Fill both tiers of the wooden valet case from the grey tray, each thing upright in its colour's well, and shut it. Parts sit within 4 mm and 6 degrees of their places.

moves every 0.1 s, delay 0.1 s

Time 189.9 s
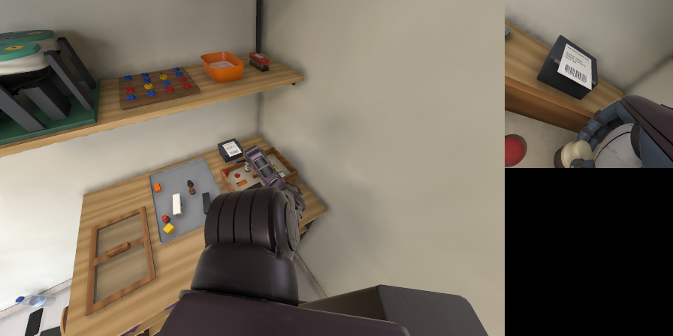C549 R494664398498600502488498599015t513525604i520553606m506552606r491536547l482535543e526613313 E417549

hold
R500502499500500501500
R501506500500500502500
R501509500500501502500
R500509500t501508498i499495499m500497499
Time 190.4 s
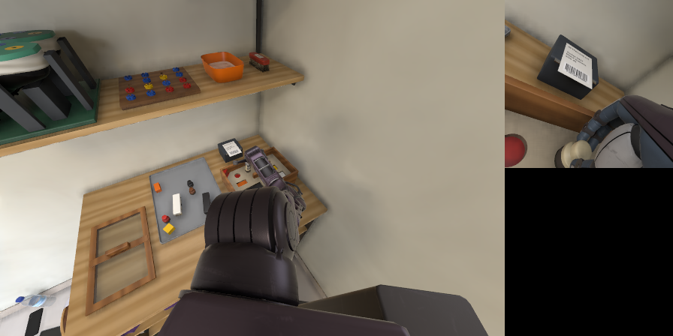C549 R494665398497600502488498599015t513525604i520553606m506552606r491536547l482535543e526613313 E417549

R499505499500500500500t500503500i500498500m500499500
Rt500499500i500501500m500501500
Rt500497500i500503500m500503500
Rt500495500i500505500m500505500
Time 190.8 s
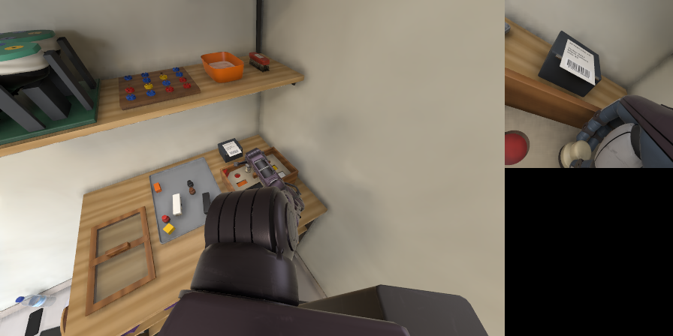C549 R494668398496600501488498599017t513523605i520554606m506552606r491536547l482535543e525613313 E417549

R499500499t500492499i500508499m500510499r500498502l500498502
Rt500495499m500507499r501498503l501498503
Rt500498500i500503500r500499506l500499504
hold
